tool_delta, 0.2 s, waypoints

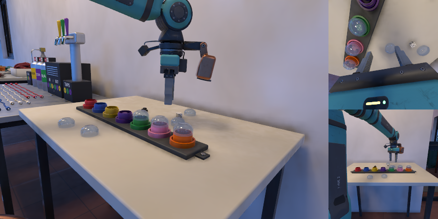R 19 103 577, 0 100 0, 10 0 99, 63. Camera 191, 1 23 97, 100 -4 0

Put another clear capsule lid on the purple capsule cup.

R472522527499500500500
